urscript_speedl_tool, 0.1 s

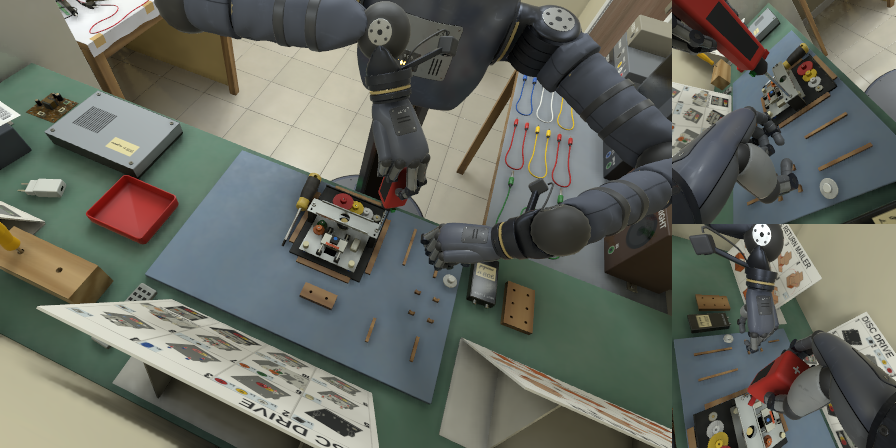R 155 459 392, 5 100 1, 37 -1 -93, 37, tips 20 18 125, 23 71 125, 5 70 125, -11 44 56, -22 41 50. L 269 598 317, 0 100 0, 94 0 -34, 10, tips 18 -29 107, 18 -65 108, 6 -44 74, -10 -40 66, -21 -39 60. Camera 708, 9 84 54, 99 -10 0

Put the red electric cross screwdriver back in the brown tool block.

speedl(in_tool([0.006, -0.003, -0.011, 0.00, 0.00, 0.00]), a=5) # right
rq_move(197) # right
set_thumb([0.000, 0.000, 0.000]) # right
set_index([0.000, 0.000, 0.000]) # right
set_middle([0.000, 0.000, 0.000]) # right
set_ring([0.000, 0.000, 0.000]) # right
set_little([0.000, 0.000, 0.000]) # right
speedl(in_tool([0.000, 0.000, 0.000, 0.00, 0.00, 0.00]), a=5) # left
rq_move(227) # left
set_thumb([0.000, 0.000, 0.000]) # left
set_index([0.000, 0.000, 0.000]) # left
set_middle([0.000, 0.000, 0.000]) # left
set_ring([0.000, 0.000, 0.000]) # left
set_little([0.000, 0.000, 0.000]) # left
